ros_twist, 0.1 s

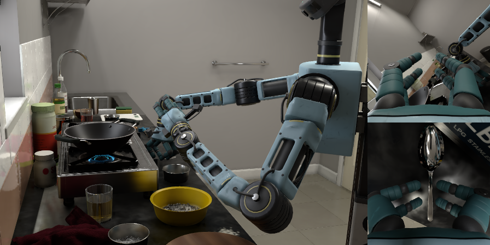R 626 -107 7, 5 16 -99, 95 -31 0, 24, tips 19 -20 109, 19 20 109, -19 20 109, -19 -20 109. L 518 79 263, 63 -69 35, -36 -66 -66, 25, tips 18 21 131, 19 -21 131, -19 -21 131, -19 21 131. Camera 10 1209 493, 36 -91 -22, -93 -37 2

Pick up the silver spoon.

right_twist: {linear: {x: -0.001, y: 0.001, z: -0.015}, angular: {x: 0.00, y: 0.00, z: 0.00}}
right_gripper: {position: 0.023}
right_thumb: {thumb_x: 0.000, thumb_y: 0.000, thumb_z: 0.000}
right_index: {index_x: 0.000, index_y: 0.000, index_z: 0.000}
right_middle: {middle_x: 0.000, middle_y: 0.000, middle_z: 0.000}
right_ring: {ring_x: 0.000, ring_y: 0.000, ring_z: 0.000}
left_twist: {linear: {x: 0.000, y: 0.000, z: 0.000}, angular: {x: 0.00, y: 0.00, z: 0.00}}
left_gripper: {position: 0.025}
left_thumb: {thumb_x: 0.000, thumb_y: 0.000, thumb_z: 0.000}
left_index: {index_x: 0.000, index_y: 0.000, index_z: 0.000}
left_middle: {middle_x: 0.000, middle_y: 0.000, middle_z: 0.000}
left_ring: {ring_x: 0.000, ring_y: 0.000, ring_z: 0.000}
